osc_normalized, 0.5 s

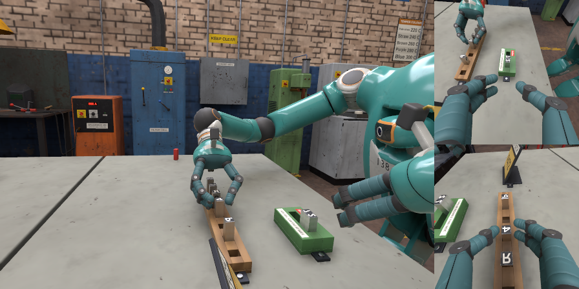R 579 -70 56, 15 80 -58, 98 -18 0, 24, tips 0 -21 146, 12 20 147, -12 20 147. L 467 165 124, -11 -77 -63, -99 15 0, 30, tips 0 24 145, 12 -23 146, -12 -23 147. Base. Camera 762 390 273, -35 -91 -21, -94 35 3

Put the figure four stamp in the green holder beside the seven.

[-0.007, -0.007, -0.040, 0.000, 0.000, 0.000, 0.82, 0.000, 0.020, 0.003, 0.000, -0.025, 0.004, 0.000, -0.022, 0.004, 0.000, 0.000, 0.000, 0.000, 0.000, 0.000, 0.52, 0.000, 0.000, 0.000, 0.000, 0.000, 0.000, 0.000, 0.000, 0.000, 0.000, 0.000, 0.000]
